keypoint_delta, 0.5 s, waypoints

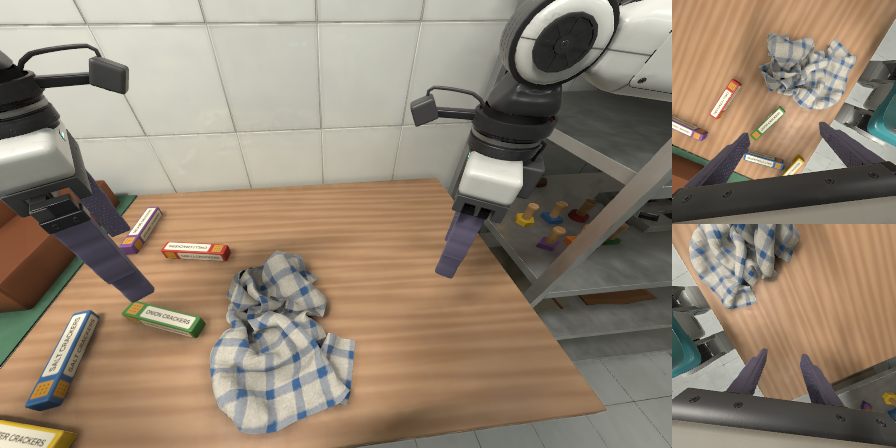R 172 285 246, 1 100 0, 48 0 88, 61. L -273 249 210, 0 100 0, 66 0 -75, 128. Base. Head -6 43. Camera 499, 0 68 73, 100 0 0

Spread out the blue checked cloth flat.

R353624442526500506469501492 L500500500 B500500500
